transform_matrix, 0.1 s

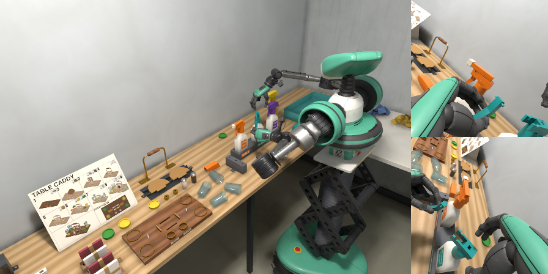R 534 -20 280, 0 0 -100, 50 86 0, 56, tips 15 11 124, 24 82 125, 6 82 125, -10 40 66, -21 39 59. L 456 108 203, 80 -51 -30, -57 -81 -13, 9, tips 16 -33 124, 24 -58 125, 6 -55 125, -10 -43 56, -22 -42 51. Base. Camera -489 1304 1100, 65 -55 -52, -67 -73 -7
right matrix: -0.865 0.502 0.004 0.534 0.502 0.865 -0.003 -0.020 -0.005 -0.001 -1.000 0.280; gripper: 0.056; thumb: 0.015 0.011 0.124; index: 0.024 0.082 0.125; middle: 0.006 0.082 0.125; ring: -0.010 0.040 0.066; little: -0.021 0.039 0.059
left matrix: 0.183 -0.566 0.804 0.456 -0.275 -0.815 -0.510 0.108 0.944 -0.128 -0.305 0.203; gripper: 0.009; thumb: 0.016 -0.033 0.124; index: 0.024 -0.058 0.125; middle: 0.006 -0.055 0.125; ring: -0.010 -0.043 0.056; little: -0.022 -0.042 0.051
base: 0.000 0.000 0.000

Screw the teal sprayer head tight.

right matrix: -0.865 0.502 0.003 0.534 0.502 0.865 -0.002 -0.020 -0.004 0.000 -1.000 0.280; middle: 0.006 0.083 0.125; ring: -0.010 0.041 0.066
left matrix: 0.102 -0.505 0.857 0.465 -0.210 -0.853 -0.478 0.083 0.972 -0.131 -0.193 0.203; gripper: 0.000; thumb: 0.016 -0.049 0.119; index: 0.023 -0.052 0.123; middle: 0.006 -0.047 0.121; little: -0.021 -0.041 0.051
